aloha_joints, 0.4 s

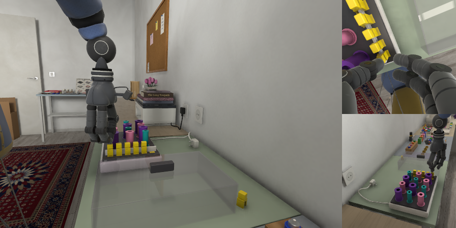R joints 134 41 -121 136 -67 23 -64, 538 -186 113, 0 1 -100, -43 -90 -1, 16, tips 0 -39 176, 15 -1 170, -15 -1 170. Torso joints 502. Base. Camera 556 -750 301, 32 93 -18, 95 -32 4
[2.342, 0.716, -2.104, 2.370, -1.166, 0.398, -1.115, 0.10, 0.000, -0.039, 0.176, 0.015, -0.001, 0.170, -0.015, -0.001, 0.170, 0.502, 0.000, 0.000, 0.000]

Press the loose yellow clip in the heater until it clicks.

[2.315, 0.708, -2.107, 2.373, -1.167, 0.370, -1.108, 0.10, 0.000, -0.039, 0.176, 0.015, -0.001, 0.170, -0.015, -0.001, 0.170, 0.503, 0.000, 0.000, -0.001]
